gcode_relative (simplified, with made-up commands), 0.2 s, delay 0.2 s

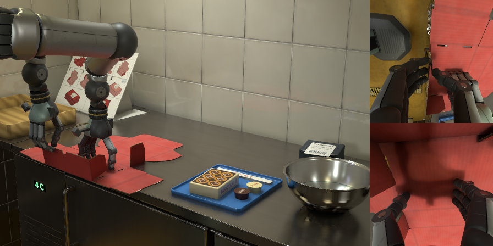R 537 -27 19, 0 1 -100, -1 100 1, 90, tips 0 -55 144, 23 52 146, 0 53 146, -23 53 146. L 433 80 79, 15 -4 -99, 99 0 15, 6, tips 0 10 141, 23 -14 146, 0 -14 146, -23 -14 146. Base. Camera -557 -1325 632, 73 63 -28, 65 -76 0

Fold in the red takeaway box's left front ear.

T1 G91 G1 X0.0 Y0.0 Z0.0 A0.0 B0.0 C0.0 S87.8
T2 G91 G1 X-1.3 Y5.7 Z8.8 A-1.4 B-0.5 C0.4 S12.5
T2 M100 (thumb) 0.0 5.5 0.3
T2 M100 (index) 0.0 -5.0 0.0
T2 M100 (middle) 0.0 -5.2 0.2
T2 M100 (ring) 0.0 -5.0 0.5
